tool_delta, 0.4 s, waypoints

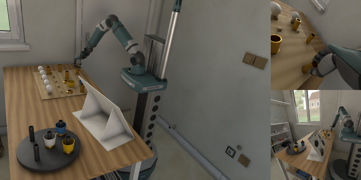R -436 721 1765, 0 100 0, -84 0 54, 23, tips 15 25 125, 21 64 126, 4 63 125. Base. Camera 796, 6 44 89, 99 -14 0

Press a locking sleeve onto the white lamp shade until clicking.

R500500494501501501485t501511498i500492498m500497499 B500500500
